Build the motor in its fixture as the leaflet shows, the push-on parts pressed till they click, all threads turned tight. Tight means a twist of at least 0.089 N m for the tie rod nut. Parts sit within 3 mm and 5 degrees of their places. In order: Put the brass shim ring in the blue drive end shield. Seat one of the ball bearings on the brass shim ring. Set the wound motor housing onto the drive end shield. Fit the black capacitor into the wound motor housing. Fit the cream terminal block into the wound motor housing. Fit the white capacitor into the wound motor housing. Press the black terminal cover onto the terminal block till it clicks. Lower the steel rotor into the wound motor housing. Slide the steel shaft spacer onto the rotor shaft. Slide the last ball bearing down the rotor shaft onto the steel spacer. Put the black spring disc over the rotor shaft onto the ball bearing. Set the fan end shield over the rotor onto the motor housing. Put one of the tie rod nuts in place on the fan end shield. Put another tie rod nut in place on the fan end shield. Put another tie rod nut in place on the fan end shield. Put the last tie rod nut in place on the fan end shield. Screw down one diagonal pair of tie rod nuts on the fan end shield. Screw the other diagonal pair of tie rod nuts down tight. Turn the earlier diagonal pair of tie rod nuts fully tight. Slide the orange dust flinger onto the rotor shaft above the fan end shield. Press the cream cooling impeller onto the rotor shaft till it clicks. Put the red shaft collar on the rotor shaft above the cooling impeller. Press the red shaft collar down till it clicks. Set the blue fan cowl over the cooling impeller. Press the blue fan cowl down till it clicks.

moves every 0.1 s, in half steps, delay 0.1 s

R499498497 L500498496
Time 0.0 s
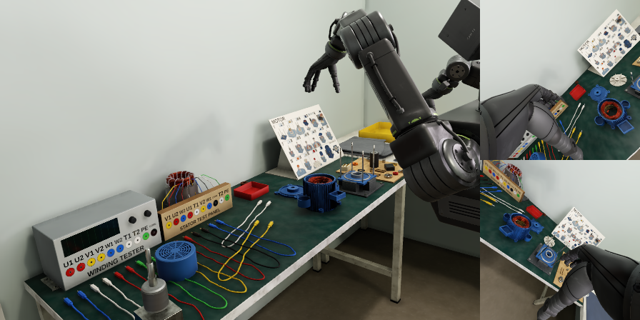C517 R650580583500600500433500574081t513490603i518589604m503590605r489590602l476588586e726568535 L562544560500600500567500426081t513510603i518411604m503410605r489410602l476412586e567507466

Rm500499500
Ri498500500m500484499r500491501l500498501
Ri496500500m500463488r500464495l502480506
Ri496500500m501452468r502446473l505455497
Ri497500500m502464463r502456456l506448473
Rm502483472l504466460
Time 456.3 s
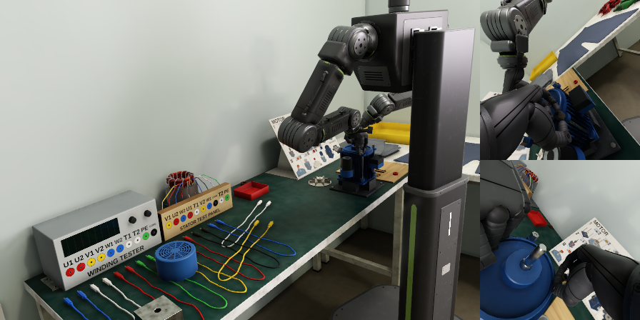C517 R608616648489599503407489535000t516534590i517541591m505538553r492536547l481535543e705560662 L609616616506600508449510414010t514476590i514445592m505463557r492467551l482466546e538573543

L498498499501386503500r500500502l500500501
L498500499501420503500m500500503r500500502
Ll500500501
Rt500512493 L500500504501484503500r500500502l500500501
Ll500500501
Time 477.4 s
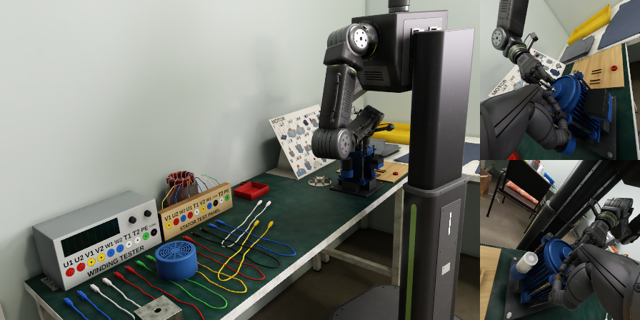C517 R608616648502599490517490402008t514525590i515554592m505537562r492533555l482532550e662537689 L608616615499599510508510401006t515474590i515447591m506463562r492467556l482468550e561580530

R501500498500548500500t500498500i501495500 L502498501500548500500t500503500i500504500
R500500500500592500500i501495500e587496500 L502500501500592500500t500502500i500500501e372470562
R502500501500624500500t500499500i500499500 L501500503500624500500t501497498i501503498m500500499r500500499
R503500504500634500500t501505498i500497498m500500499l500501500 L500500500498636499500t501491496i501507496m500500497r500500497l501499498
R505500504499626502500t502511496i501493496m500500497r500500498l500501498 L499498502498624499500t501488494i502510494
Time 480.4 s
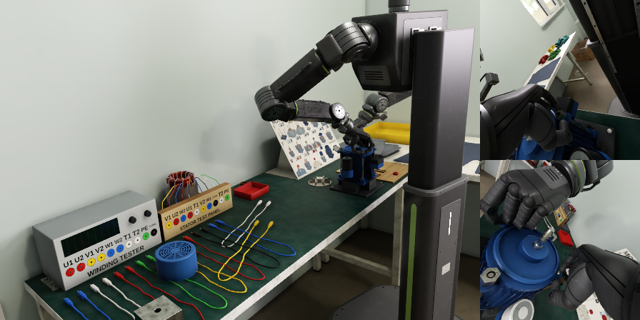C517 R608617648491600497405490472010t516524590i514555592m505538553r492534548l482534543e701549675 L609616616509600501402509482009t515476590i515445592m506463553r492466549l482465543e521555579

R499496511500406500500m500500505r500500504e400422569 L498498495503402499500m500500505r500500504l501501504
R498498508503406499500i500499499m500500505 L497500496502400501500m500500505r500500503l500500503
R498496499500390500500i500499500m500500504r500501503 L497500496504388502500r500501502
R497494492497374501500m500499504r500501503l500500501 L498500495504372502500m499500503r500500502l500500501
R498494490496362500500l500500501e383518507 L498500495504360502500r500500502l501501502e661570372
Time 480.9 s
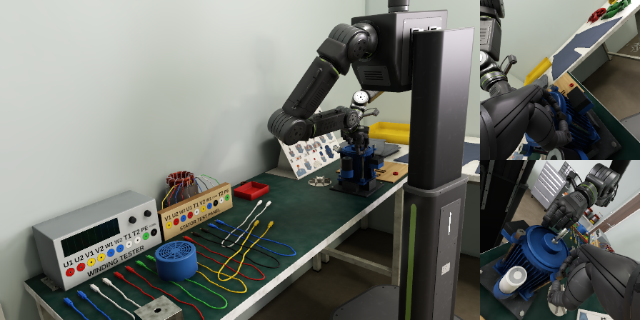C517 R608616650495600493448491415010t515524590i515554591m505537560r492534553l482533547e682535688 L609616616506600507440510420009t514476590i514445591m506463561r492467554l482466548e531569551

R498496490497368501500l500500501e374510503 L496498494502366501500
R498498495498406499500r500499501l500500501 L496498494502404501500
Rl500500502 L498498495501448503500
R500500500
Rt499501500 L501500498
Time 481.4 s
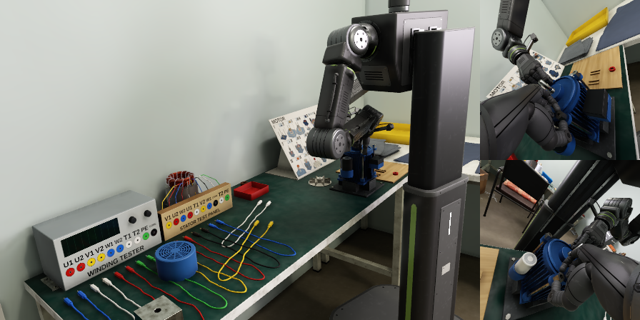C517 R608616648502599489516489402010t515523590i514555592m505536562r492534555l482533549e662538688 L608616616500599510507510401009t514476590i514445591m505463562r492467555l482467550e558579532

hold
Ri500499500
R500498500502528501500t500505500i500495500 Lt500495500i500505500
R501498503502572501500i501495500 L501500498500502500500
R503500504500608500500t501500500i501495500e605492500 L501500498
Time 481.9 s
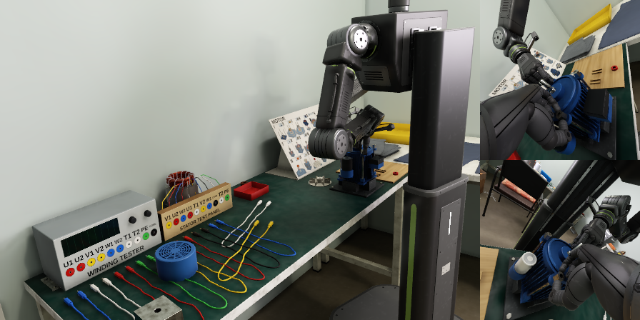C517 R607616648501599490508490401006t514526591i515553592m505536562r492534555l482533550e663538688 L608616615499599510508510401006t514474590i515447592m505463562r492467555l482467550e559580532

R505498503500624500500t501498500i501495500 Lt500503500i501505500
R505498503499620502500t501501499i500497499 L503500499500530500500i501505500
R504500502499608502500t501506497i501494496m500500498r500500498l500500498 L502500501500576500500t500500499i500502499
R502500501499598502500t501511495i502490493m500500497l501500498e563488490 L499500502500614500500t501494497i501506496m500500498r500499498l500500499
R498498499498590504500i502489493r500500497 L499500502500630500500t501489495i502509494m501500497r500500497l500500498
